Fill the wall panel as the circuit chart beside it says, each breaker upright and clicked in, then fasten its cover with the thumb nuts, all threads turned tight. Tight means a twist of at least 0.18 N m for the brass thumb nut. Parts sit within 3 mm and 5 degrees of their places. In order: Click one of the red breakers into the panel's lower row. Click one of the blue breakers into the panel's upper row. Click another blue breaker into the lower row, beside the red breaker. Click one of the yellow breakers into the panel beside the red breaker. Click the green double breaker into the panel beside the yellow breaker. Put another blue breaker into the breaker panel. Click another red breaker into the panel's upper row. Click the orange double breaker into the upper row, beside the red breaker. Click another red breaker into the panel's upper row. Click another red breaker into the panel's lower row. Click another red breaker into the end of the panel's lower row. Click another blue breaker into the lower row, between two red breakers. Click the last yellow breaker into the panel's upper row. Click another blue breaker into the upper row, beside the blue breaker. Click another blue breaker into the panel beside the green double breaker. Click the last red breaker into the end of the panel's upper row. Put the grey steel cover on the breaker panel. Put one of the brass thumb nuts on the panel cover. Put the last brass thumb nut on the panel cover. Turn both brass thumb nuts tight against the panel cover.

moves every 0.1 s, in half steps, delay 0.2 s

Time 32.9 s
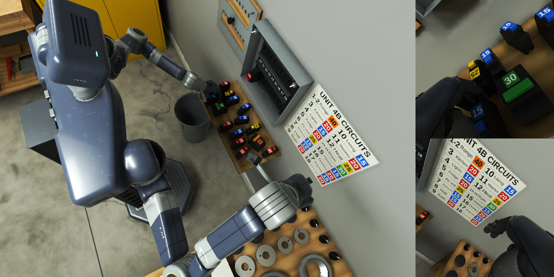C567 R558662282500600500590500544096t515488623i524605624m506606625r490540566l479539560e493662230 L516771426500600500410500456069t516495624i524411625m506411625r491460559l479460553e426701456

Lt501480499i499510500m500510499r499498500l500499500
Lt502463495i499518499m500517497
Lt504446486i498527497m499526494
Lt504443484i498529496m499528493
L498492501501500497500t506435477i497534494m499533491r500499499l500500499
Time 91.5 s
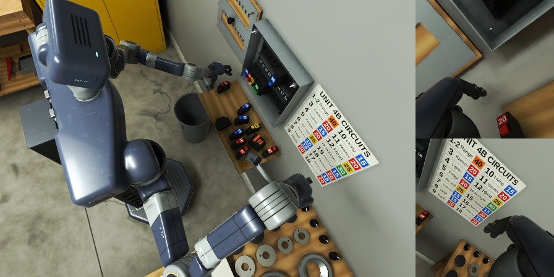C567 R558662282500600500590500544096t515488623i524605624m506606625r490540566l479539560e493662230 L528754446529594519421534449096t515512623i524399626m506394625r490460566l479461559e417712449

L522562514470500547500t500491500i500508499m500512500e580484498
L512544504475500538500t500497499i500503499m500506500e565484499
L504524499487500517500t500502500i500503500m500505500
L497514499496500506500t501479499i500508501m500508499
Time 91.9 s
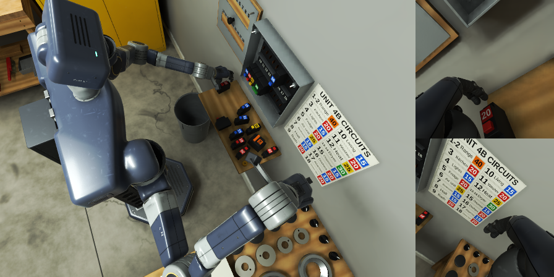C567 R558662282500600500590500544096t515488623i524605624m506606625r490540566l479539560e493662230 L533768448508599506416510447072t515496625i524409626m506408625r490460566l479461559e429711448

Lt504453491i499521500m500521497r500500497l500500498
Lt507432475i498533496m499531492
L496500501t507434474i498534495m499532492r500500497l501500497
Lt507435473i497536494m499534491r500500497
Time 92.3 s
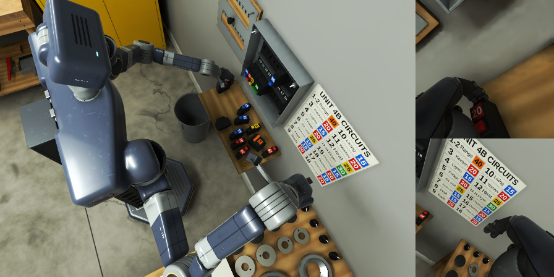C567 R558662282500600500590500544096t515488623i524605624m506606625r490540566l479539560e493662230 L534771448500600500415500447069t515495625i524410626m506410625r490460565l479461559e433709448

L497492499503500497500l501499498
L496482499506500492500t507435472r500500497l500499498
L491472499511500482500
L488466496516500473500r500499497l500500498
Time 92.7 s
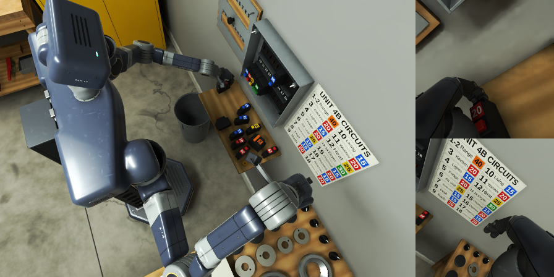C567 R558662282500600500590500544096t515488623i524605624m506606625r490540566l479539560e493662230 L533771448501600501415501447068t515494625i523411626m505411625r490460561l479461556e433710448

L485462493517500471500
L482458491516500473500t505435473r500499497l500499498e451526481
L480446486515500476500e456520483
L479434477512500479500e463516485
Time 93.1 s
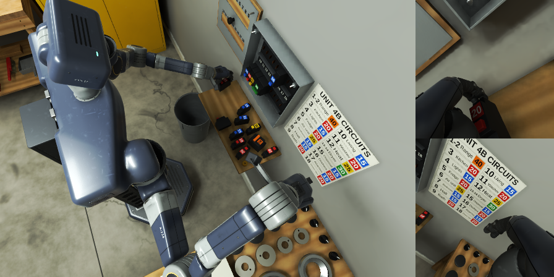C567 R558662282500600500590500544096t515488623i524605624m506606625r490540566l479539560e493662230 L532764448518598512417522448068t516493624i523410626m505411625r490459559l479460553e423715445

L484428467514498478500t507434472r500499499l500499499e473520478
L493424460517496475500e485526469
L499424454519496470500e493530462
L501426453521496469500r499498499e500530462
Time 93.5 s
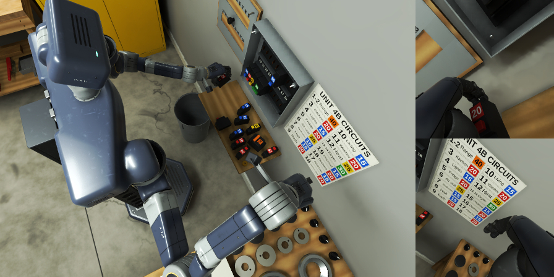C567 R558662282500600500590500544096t515488623i524605624m506606625r490540566l479539560e493662230 L529750443535591522423541451068t515494625i523411626m505411625r490459557l478459552e414720441

L502426451519496470500e506526462
L502426451519496468500e512522466
L503428454520496467500e515516471
L503428454520498467500e520512478
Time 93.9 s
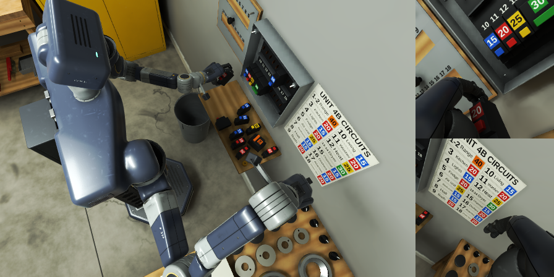C567 R558662282500600500590500544096t515488623i524605624m506606625r490540566l479539560e493662230 L530733433553577536437564456068t515494624i523411626m505411625r490457556l478458551e414726433

L506428458520502467500e521506488
L509428459519506468500e523500500
L510428463519508468500e526494508
L513430464521510469500e528490514
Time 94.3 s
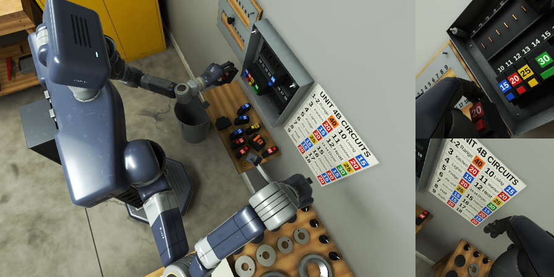C567 R558662282500600500590500544096t515488623i524605624m506606625r490540566l479539560e493662230 L532716423569556547455583467068t515494624i523411626m505411625r489457556l478458551e417729428

L513432464519512470500e531486517
L513432464519512468500
L513430464519512468500t505434473i499535494
L515432465519512470500
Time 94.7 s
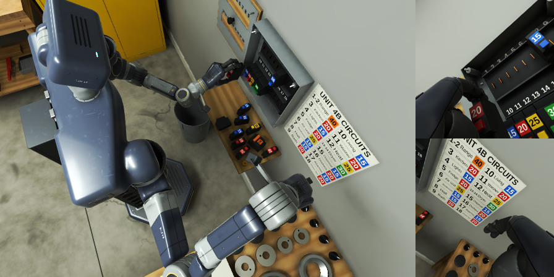C567 R558662282500600500590500544096t515488623i524605624m506606625r490540566l479539560e493662230 L536700415582531547474595482068t515494624i523411626m505411625r489457556l478458551e424727431

L521442476517510475500
L528456488512506481500
L528474501506504487500t510433472
L522490507
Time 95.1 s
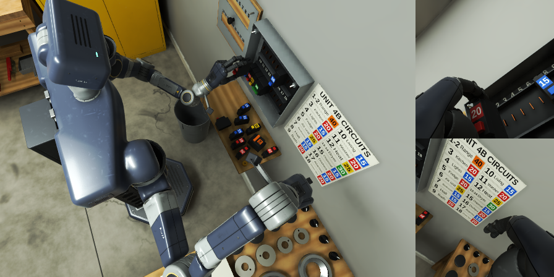C567 R558662282500600500590500544096t515488623i524605624m506606625r490540566l479539560e493662230 L541685407590506543495600497068t511495624i524412625m506411625r489457556l478458551e433723434

L511496509
L501498504t512433473
hold
hold
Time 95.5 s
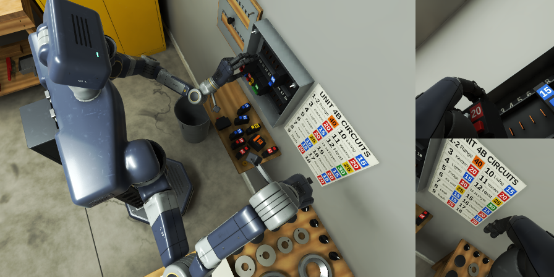C567 R559662282500600500590500544096t515488623i524605624m506606625r490540566l479539560e493662230 L546681407591500541500600500068t511494624i524412625m506411625r489457556l478458551e438720436

L506500506497500497500
L518498511492498496500
L531498517
L541498522497500499500
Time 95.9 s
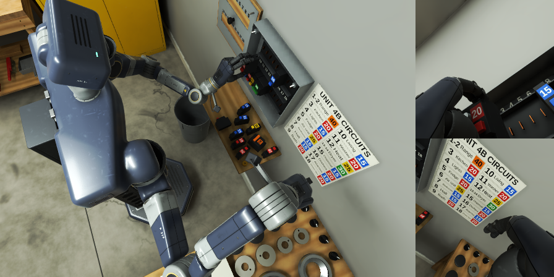C567 R558662282500600500590500544096t515488623i524605624m506606625r490540566l479539560e493662230 L547681408591499541501600499068t514495624i524412625m506412625r489457556l478458551e439720435

L544498523
L541498522
L536498519
L527498516
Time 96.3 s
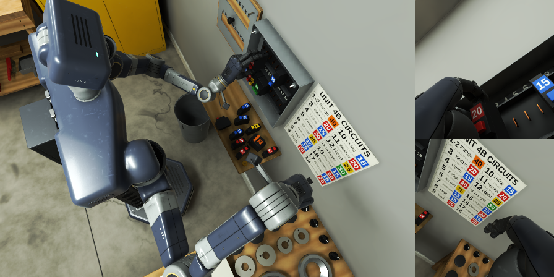C567 R559662282500600500590500544096t515488623i524605624m506606625r490540566l479539560e493662230 L556681412591500542502600496068t515495624i524412625m506412625r489457556l478458551e446717435

L516500516
hold
hold
hold
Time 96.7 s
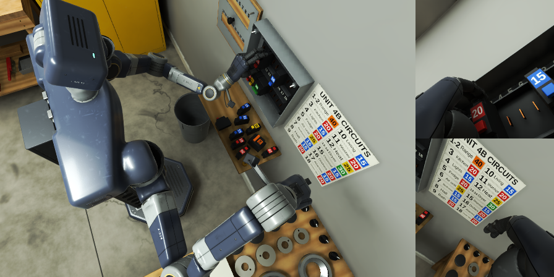C567 R557662281500600500590500544096t515488623i524605624m506606625r490540566l479539560e493662230 L561681413591500541502600496068t515495624i524413625m506412625r489457556l478458551e449714435

L504502511e502492506
L492502507
L475502496
L459500485t507433473
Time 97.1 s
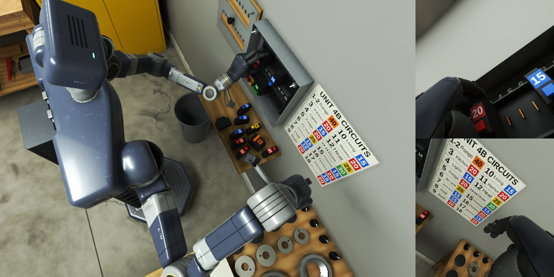C567 R558662282500600500590500544096t515488623i524605624m506606625r490540566l479539560e493662230 L560681413591500541502600496068t515495624i524413625m506412625r489457556l478458551e449714435

L454498482
L461494486
L478496493
hold
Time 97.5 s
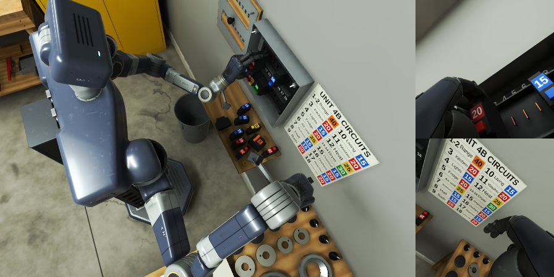C567 R559663282500600500590500544096t515488623i524605624m506606625r490540566l479539560e493662230 L555682411591500542502600496068t515495624i524412625m506412625r489457556l478458551e444717435

hold
hold
hold
hold
